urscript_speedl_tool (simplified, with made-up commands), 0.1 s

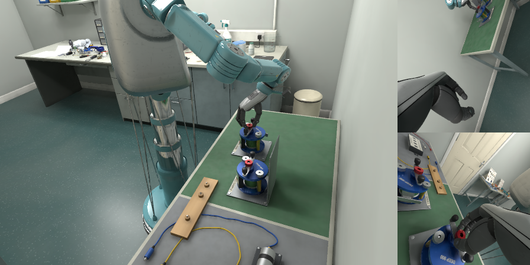R 150 536 876, 0 100 0, -99 0 -15, 16, tips 15 31 124, 24 62 125, 7 63 125. L 103 446 1568, 24 94 24, -70 0 72, 11, tips 16 -28 124, 16 -65 125, 6 -43 74. Base. Camera 656, -5 53 84, 100 9 0

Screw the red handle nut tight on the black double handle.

right: speedl(in_tool([0.000, 0.000, 0.000, 0.01, 0.02, 2.06]), a=5)
right: rq_move(254)
right: set_thumb([0.000, 0.016, -0.001])
right: set_index([-0.002, -0.016, -0.002])
right: set_middle([0.000, 0.000, 0.000])
left: speedl(in_tool([0.000, 0.000, 0.000, 0.00, 0.00, 0.00]), a=5)
left: rq_move(226)
left: set_thumb([0.000, 0.000, 0.000])
left: set_index([0.000, 0.000, 0.000])
left: set_middle([0.000, 0.000, 0.000])
set_base([0.000, 0.000, 0.00])
